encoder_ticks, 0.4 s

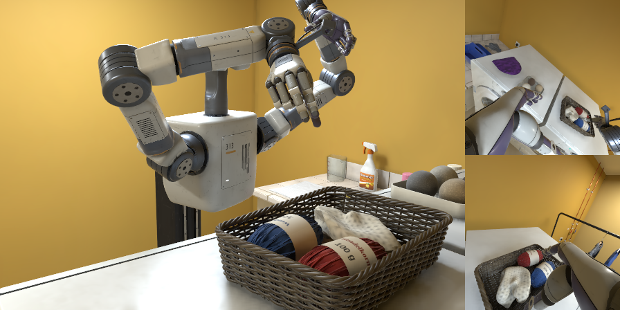R joints -22 134 55 103 78 -99 112, 534 -348 1542, 48 -9 -88, 31 -92 26, 96, tips 15 -12 123, 23 104 125, 7 107 125, -10 40 66, -21 39 60. L joints 135 45 -56 101 108 -92 126, 361 93 1699, 17 -89 -42, -90 -31 30, 96, tips 15 12 123, 21 -106 124, 4 -106 125, -13 -107 122, -28 -104 102. Torso joints 879. Camera 879 -1078 1651, -57 79 -22, 81 58 1
1801,3572,2674,3216,2932,918,3326,96,15,-12,123,23,104,125,7,107,125,-10,40,66,-21,39,60,3582,2565,1405,3201,3274,1005,3484,96,15,12,123,21,-106,124,4,-106,125,-13,-107,122,-28,-104,102,879

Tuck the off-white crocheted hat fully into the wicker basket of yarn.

done
